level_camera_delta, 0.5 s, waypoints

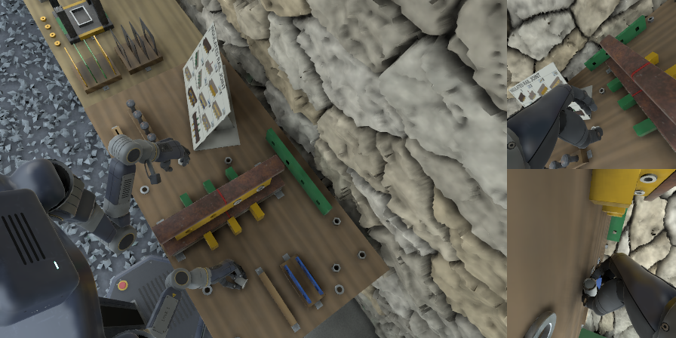R 37 1269 124, 71 56 -43, 52 0 86, 12, tips 15 28 124, 15 66 125, 7 45 63, -10 43 56, -22 42 51. L -186 1063 470, 0 100 0, -83 0 -56, 32, tips 15 -23 124, 23 -70 125, 7 -71 125, -10 -40 66, -21 -39 59. Base. Camera 1286, 6 91 40, 100 -7 0

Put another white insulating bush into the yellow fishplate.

R500496499528500548510t500494500i500507500m499500508r500497507l500498505 L500500500500500500501t499501500i500500500m501500500l499500500 B500500500
